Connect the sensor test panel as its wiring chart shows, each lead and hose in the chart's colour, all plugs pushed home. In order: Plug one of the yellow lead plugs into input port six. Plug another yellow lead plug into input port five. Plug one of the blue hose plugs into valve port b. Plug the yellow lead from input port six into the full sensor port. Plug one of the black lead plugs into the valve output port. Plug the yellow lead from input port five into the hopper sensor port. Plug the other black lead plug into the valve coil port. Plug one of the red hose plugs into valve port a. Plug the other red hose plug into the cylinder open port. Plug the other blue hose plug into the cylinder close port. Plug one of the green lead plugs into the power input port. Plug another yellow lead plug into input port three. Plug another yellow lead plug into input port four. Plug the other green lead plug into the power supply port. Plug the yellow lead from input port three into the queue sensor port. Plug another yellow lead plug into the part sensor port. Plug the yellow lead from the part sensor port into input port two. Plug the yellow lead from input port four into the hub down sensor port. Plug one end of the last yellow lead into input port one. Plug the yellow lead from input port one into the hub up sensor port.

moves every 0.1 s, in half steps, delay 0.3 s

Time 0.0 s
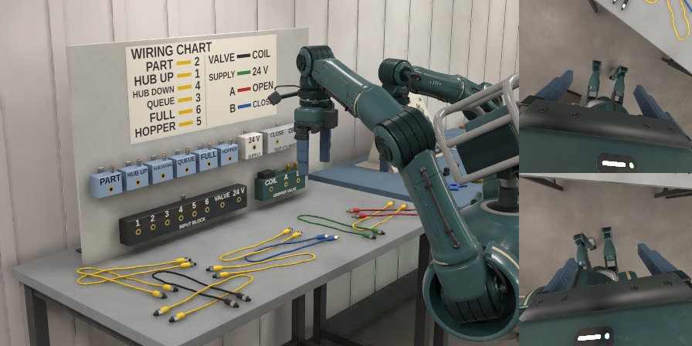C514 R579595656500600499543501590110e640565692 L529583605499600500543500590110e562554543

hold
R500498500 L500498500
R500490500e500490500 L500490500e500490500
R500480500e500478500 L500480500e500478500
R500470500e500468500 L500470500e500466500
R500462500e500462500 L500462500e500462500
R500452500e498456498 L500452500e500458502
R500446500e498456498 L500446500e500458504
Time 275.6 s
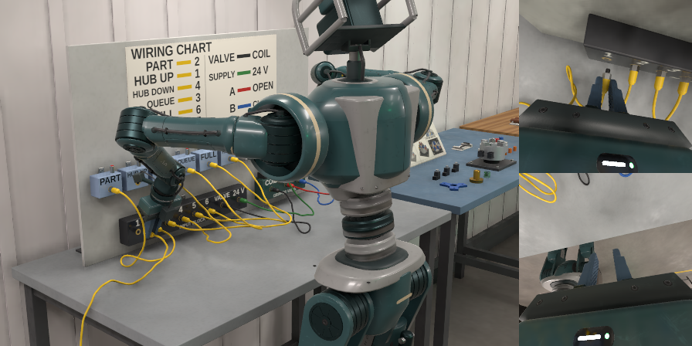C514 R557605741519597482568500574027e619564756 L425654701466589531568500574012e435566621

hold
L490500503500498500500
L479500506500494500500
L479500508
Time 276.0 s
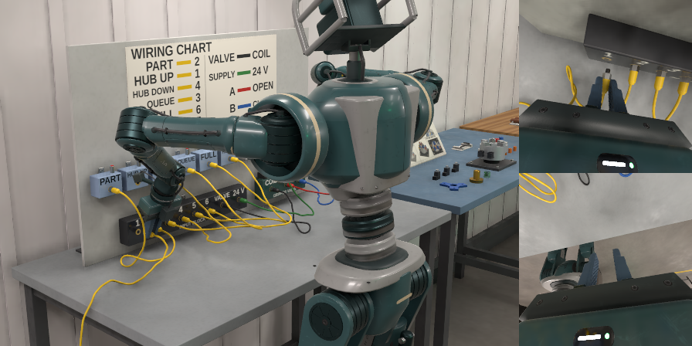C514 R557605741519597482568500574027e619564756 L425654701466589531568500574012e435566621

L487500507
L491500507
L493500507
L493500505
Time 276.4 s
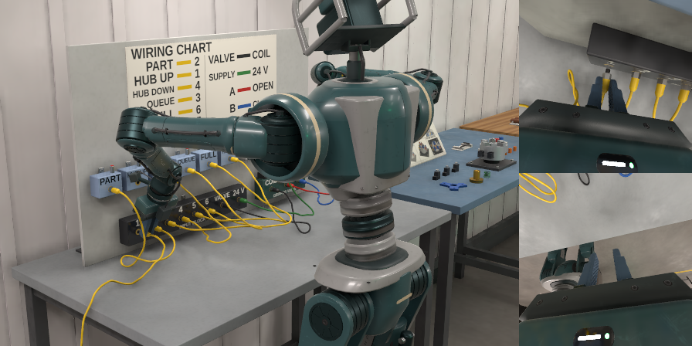C514 R557605741519597482568500574027e619564756 L421654702466589530566500575012e436566622

hold
hold
hold
hold
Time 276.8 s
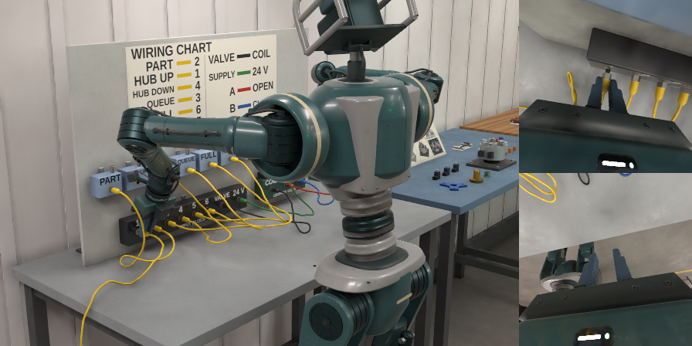C514 R557605741519597483568500574027e619564756 L421654703466589530566500575012e436567622

hold
L491500507
L489500509
hold
hold
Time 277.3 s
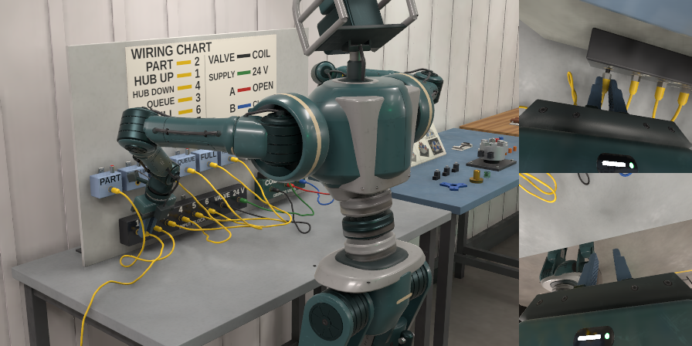C514 R557605741519597483568500574027e619564756 L421654703466589530566500575012e436567622

L496500503
L500500500
L502502498
L502504498
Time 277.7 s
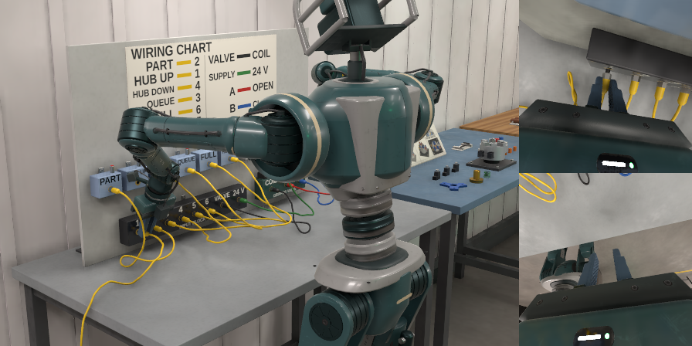C514 R557605740519597483568500574027e619564756 L421654703466589529566500575012e436567622

L498504502
L493502507
L493500507
hold
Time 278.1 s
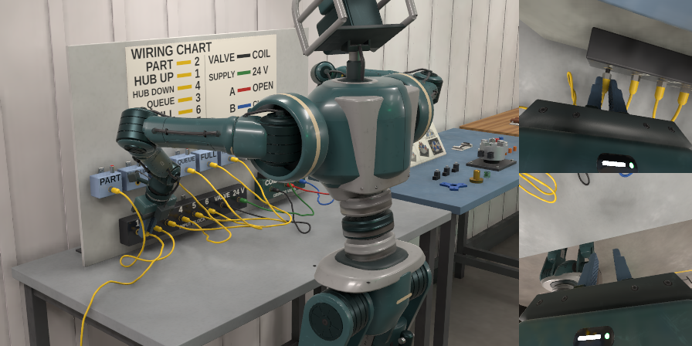C514 R557605741519597482568500574027e619564756 L421654703465589530566500575012e436567622

hold
L498500502
L500500498
L502496498
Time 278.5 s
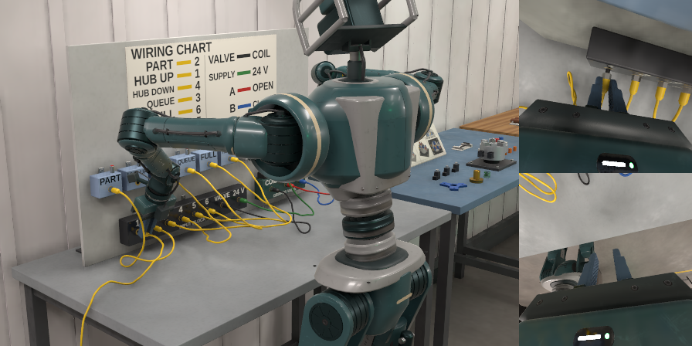C514 R557605741519597483568500574027e619564756 L421654703466589529566500575012e436567622

L500494500
L496494503
L493498507
hold
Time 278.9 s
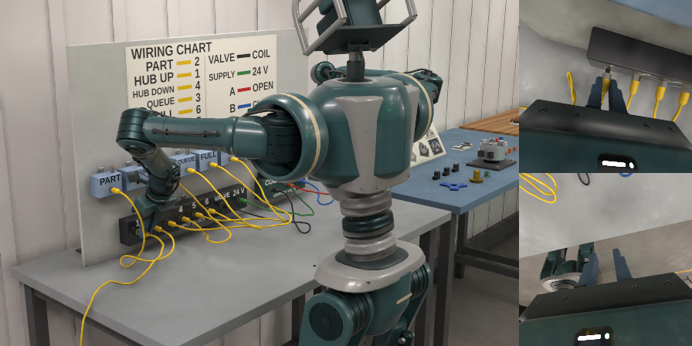C514 R557605741519597482568500574027e619564756 L421654703465589530566500575012e436567622

L495500505
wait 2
L491500507
L489500511
L486500514
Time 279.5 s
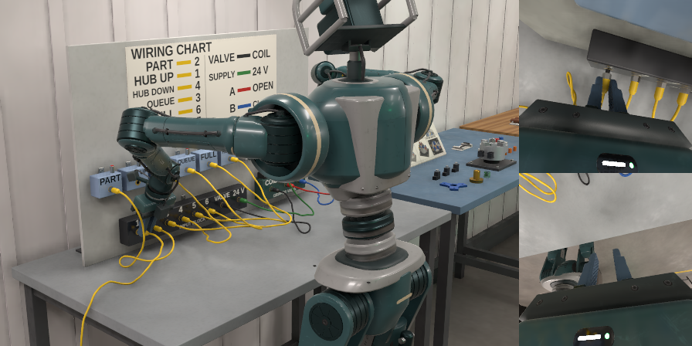C514 R557605741519597483568500574027e619564756 L421654703466589529566500575012e436566622

L482500516
L482502516
L484504514
L489504509
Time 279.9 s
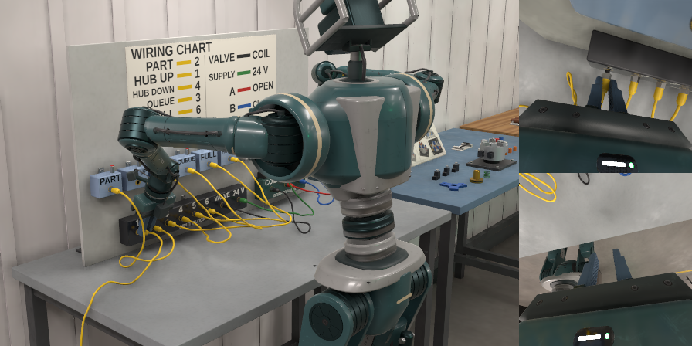C514 R557604740519597483568500574027e619564756 L420653703466590529566500576012e436566623

L496504503
hold
hold
hold
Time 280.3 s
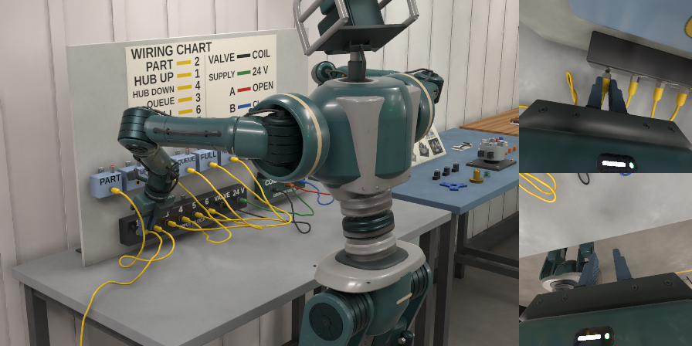C514 R557605741519597483568500574027e619564756 L420653703466589529566500575012e436566622

L500504502
L502504498
L502504496
L500504496
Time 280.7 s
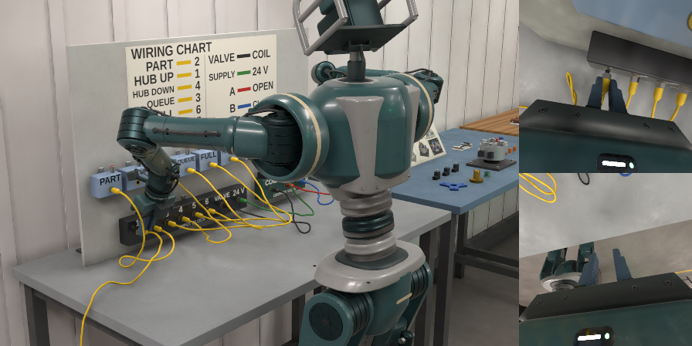C514 R557605741519597483568500574027e619564756 L420653703466589530566500575012e436566622

L496502500
L491502505
hold
L493500505500500500500
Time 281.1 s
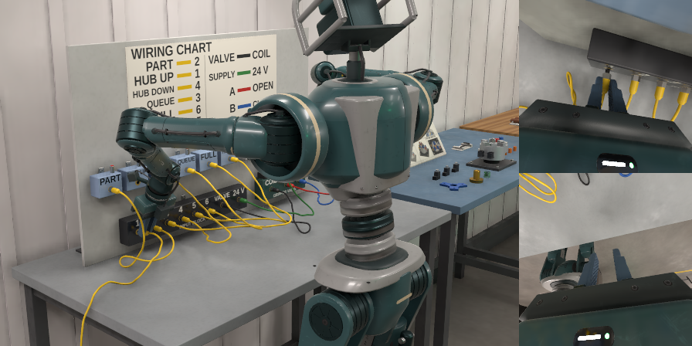C514 R557605741519597482568500574027e619564756 L420654702465589530566500575012e436567622

hold
hold
L498502502
L500502498
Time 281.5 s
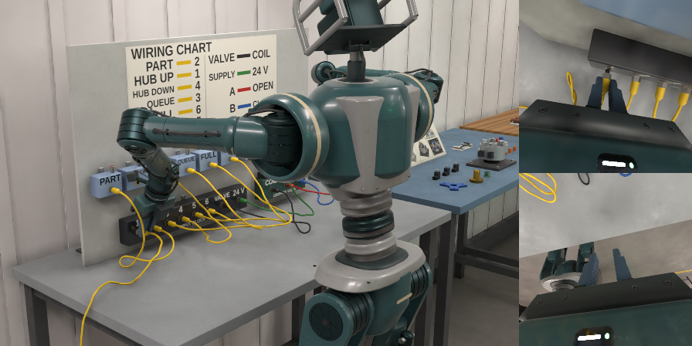C514 R557605741519597483568500574027e619564756 L420654702466589529566500575012e436567622

L504502500
L506500503
L501500506
L495500507
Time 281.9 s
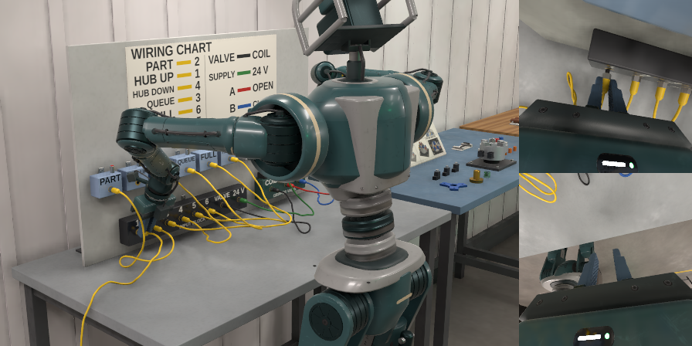C514 R556605741519597482568500574027e619564756 L420654702466589530566500575012e436567622

L495500507
hold
hold
L500500498e500492498
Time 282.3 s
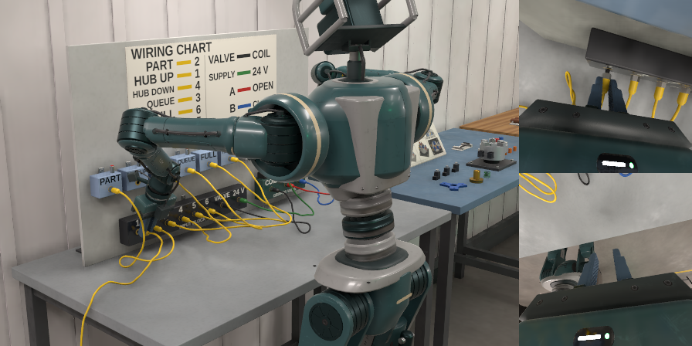C514 R557604741519597483568500574027e619564756 L421654703466589529566500575012e436567623

L507500491
L507500489
hold
hold
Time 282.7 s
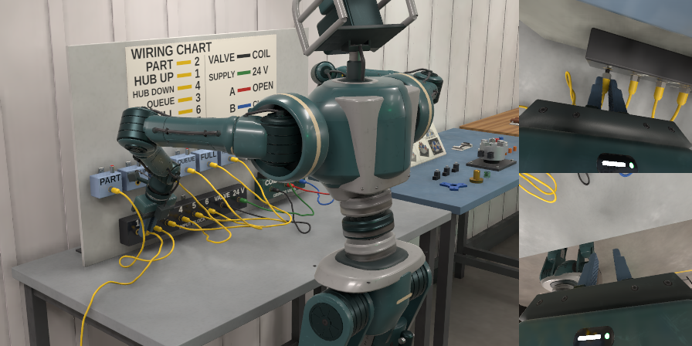C514 R556605741519597482568500574027e619564756 L421654702466589530566500575012e436566622

hold
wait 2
L500502500507500507500
L500502500512500516500
L500502498514500518500
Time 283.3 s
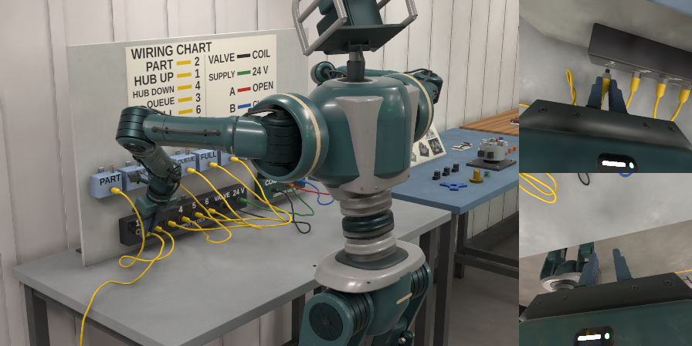C514 R557605741519597482568500574027e619564756 L422654702466589530566500575012e436566621

L502500500516500518500
L502502500516500518500
L500500500514500518500
L500500500511500511500
